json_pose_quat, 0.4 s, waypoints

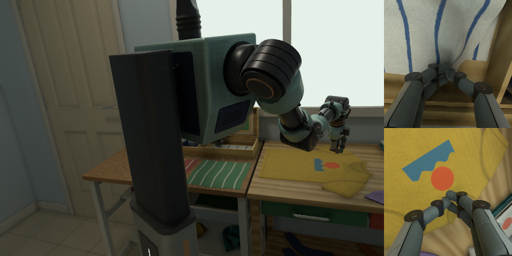R 699 -116 94, 36 9 -93, 93 1 37, 0, tips 0 -4 145, 12 4 147, -12 5 147. L 566 484 28, -2 -1 -100, -50 87 0, 0, tips 0 7 146, 12 -5 147, -12 -5 147. Base. Camera -423 -594 599, 58 76 -30, 77 -63 -10
{"right": {"position": [0.699, -0.116, 0.094], "rotation": [0.099, 0.685, 0.703, 0.163], "gripper": 0.000, "thumb": [0.000, -0.004, 0.145], "index": [0.012, 0.004, 0.147], "middle": [-0.012, 0.005, 0.147]}, "left": {"position": [0.566, 0.484, 0.028], "rotation": [0.012, 0.257, -0.966, 0.002], "gripper": 0.000, "thumb": [0.000, 0.007, 0.146], "index": [0.012, -0.005, 0.147], "middle": [-0.012, -0.005, 0.147]}, "base": [0.000, 0.000, 0.000]}

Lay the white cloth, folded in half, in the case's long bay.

{"right": {"position": [0.699, -0.116, 0.093], "index": [0.012, 0.003, 0.147], "middle": [-0.012, 0.004, 0.146]}, "left": {"position": [0.563, 0.483, 0.038], "rotation": [0.013, 0.257, -0.966, 0.003], "thumb": [0.000, -0.019, 0.130], "index": [0.012, 0.014, 0.136], "middle": [-0.012, 0.015, 0.136]}}
